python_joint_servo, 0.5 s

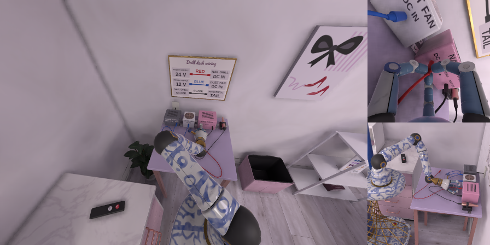R joints -51 73 -41 117 24 -58 96, 658 65 37, 97 -8 -24, 6 -86 50, 7, tips 0 -10 131, 12 7 132, -9 5 132. Torso joints 518. Base. Head 4 46. Camera 19 156 744, 70 4 -72, 6 -100 0
arm.servo_j([-0.882, 1.266, -0.708, 2.039, 0.416, -1.019, 1.683])
arm.gripper.move(0.007)
arm.move_thumb(0.000, -0.010, 0.131)
arm.move_index(0.012, 0.007, 0.132)
arm.move_middle(-0.009, 0.005, 0.132)
torso.move(0.518)
base.move(0.000, 0.000, 0.000)
head.move(0.062, 0.799)

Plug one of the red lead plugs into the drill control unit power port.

arm.servo_j([-0.858, 1.271, -0.713, 1.991, 0.403, -0.991, 1.676])
arm.gripper.move(0.000)
arm.move_thumb(0.000, -0.007, 0.130)
arm.move_index(0.008, 0.005, 0.129)
arm.move_middle(-0.004, 0.002, 0.129)
